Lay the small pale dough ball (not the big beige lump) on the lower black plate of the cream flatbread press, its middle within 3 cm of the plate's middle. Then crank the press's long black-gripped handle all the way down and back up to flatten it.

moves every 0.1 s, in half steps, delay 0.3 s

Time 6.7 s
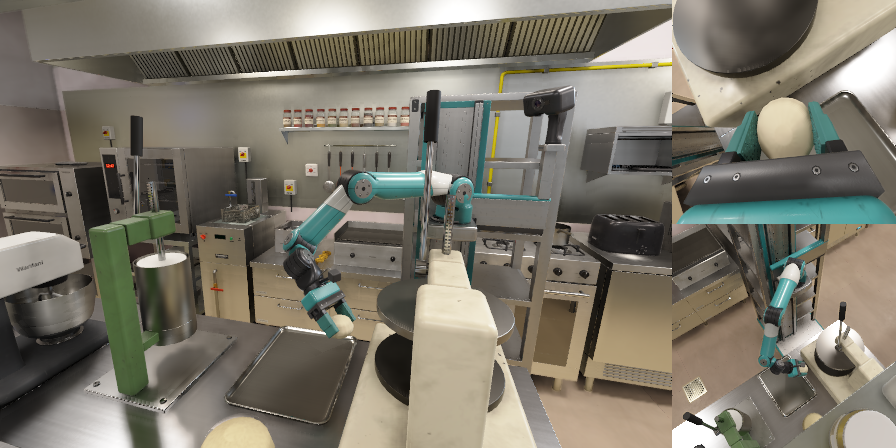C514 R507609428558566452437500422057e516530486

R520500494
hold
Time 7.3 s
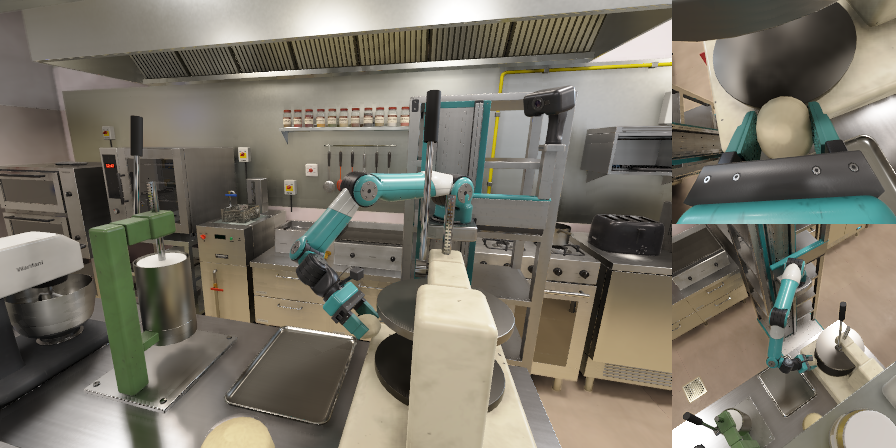C514 R521607424570558459449500414056e518532480

R526502486498500496500
R544504476497500493500
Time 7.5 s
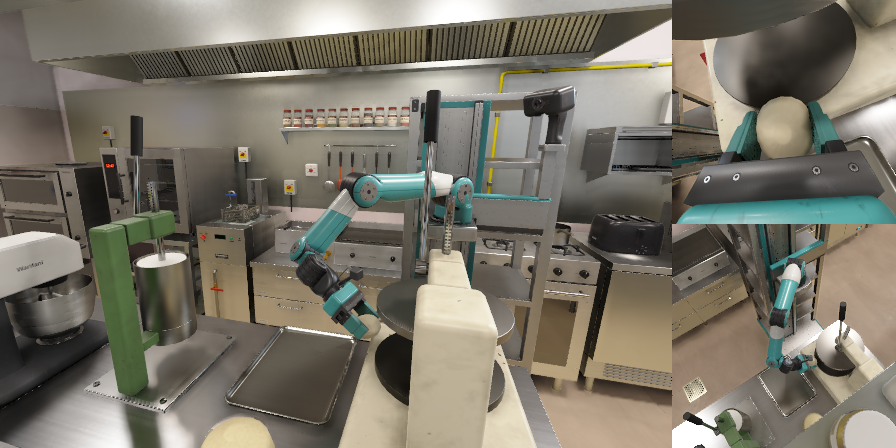C514 R521607424571557458449500414056e518532481

R552504472495500492500
R557506468495500492500
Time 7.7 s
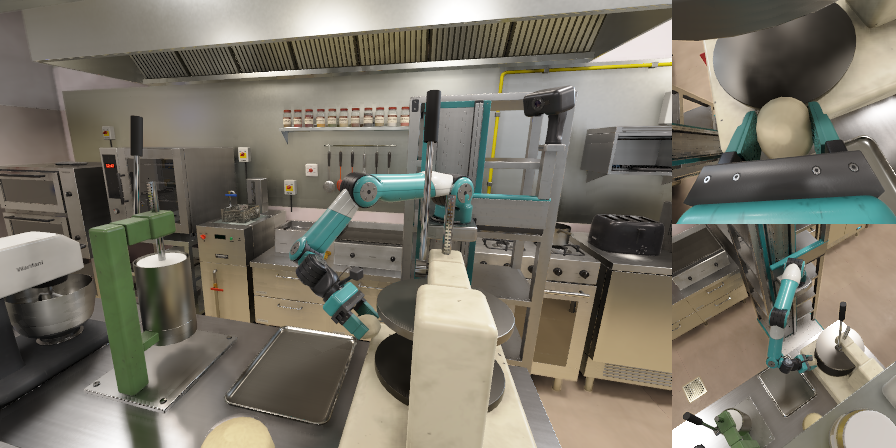C514 R521607424571557458449500414056e518532480

R553508470497500493500
R546508473498500496500
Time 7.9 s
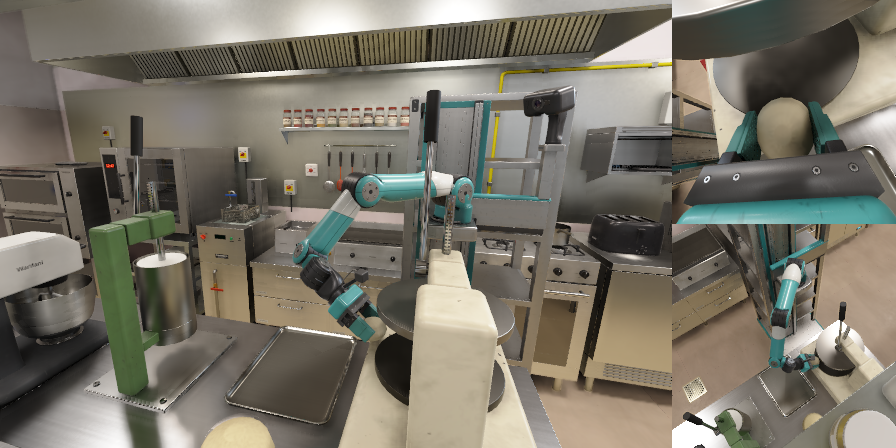C514 R525608422572555458449500414056e519532478

R541508477497500498500
R534506481
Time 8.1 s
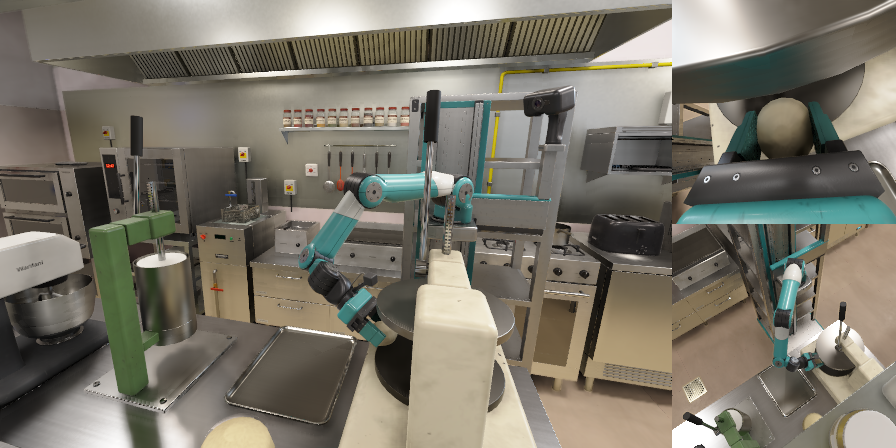C514 R531608418574552457449500414056e521532475

R527506484498500499522
R515504491
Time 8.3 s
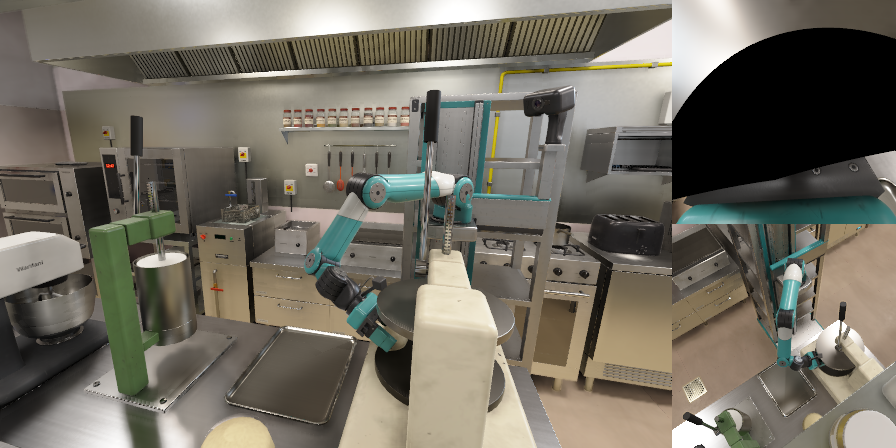C514 R536609415575550456449500414056e523532472

hold
hold
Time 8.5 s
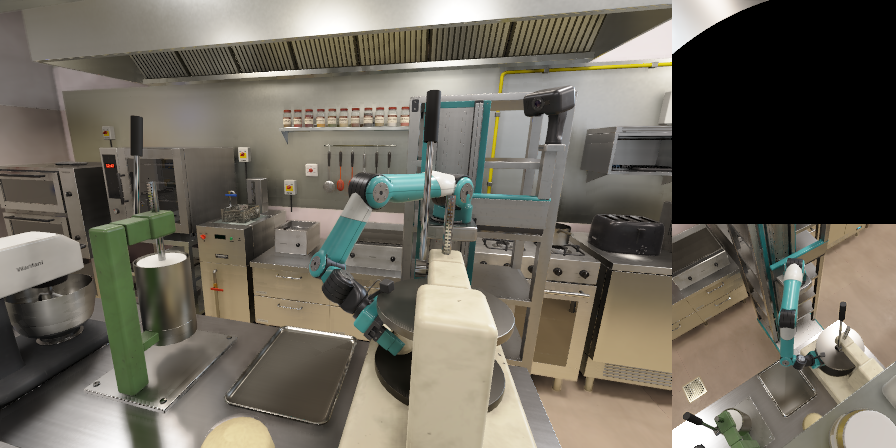C514 R540610413575550456449500414056e524531470

R496500502
R478500512
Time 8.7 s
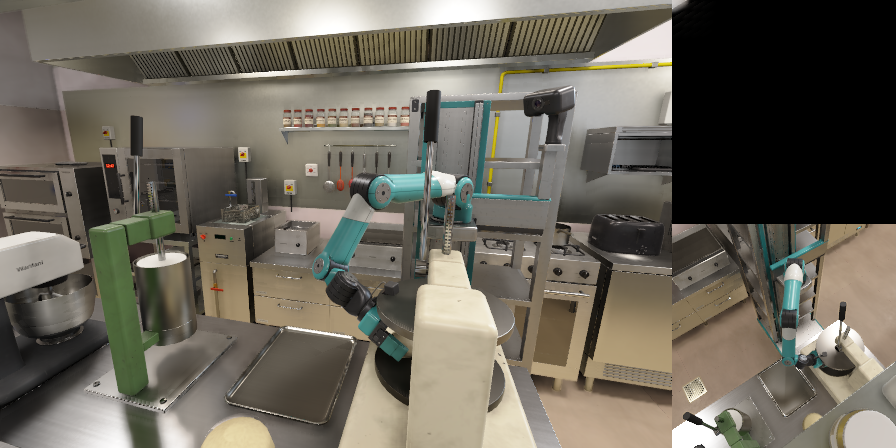C514 R542611412575549456449499414078e525531469

R458500525
R448500533
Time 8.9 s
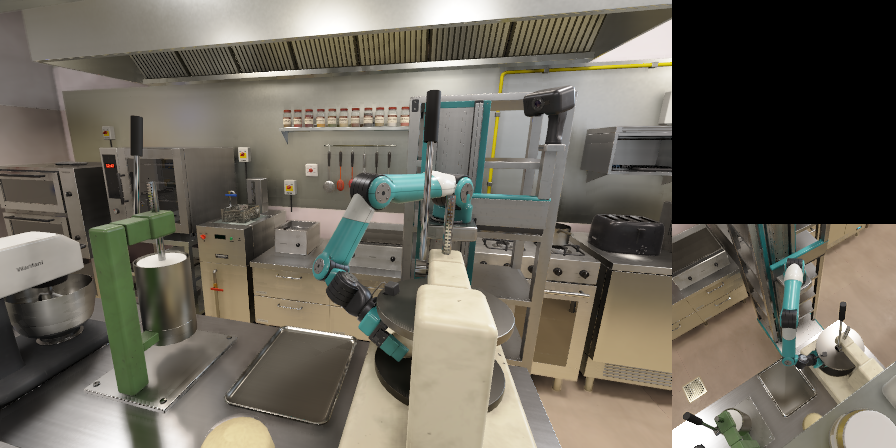C514 R542611412575549456449499414078e525531469

R451498530
R469500518
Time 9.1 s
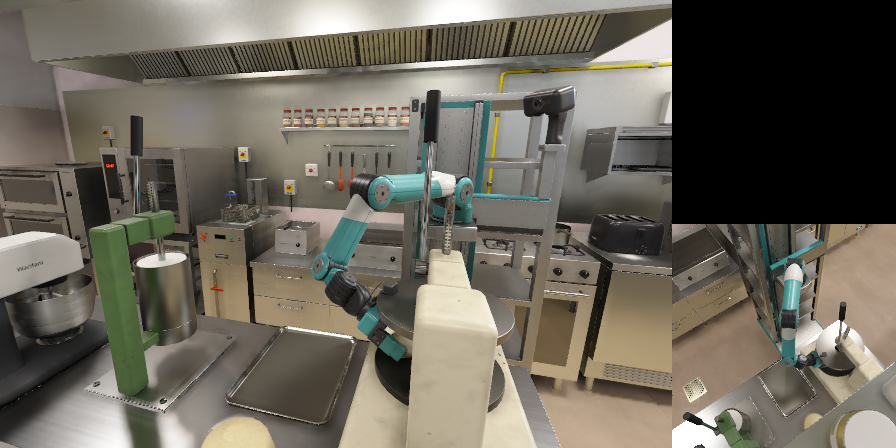C514 R540611413575549456449499414078e524532470

hold
R500500500
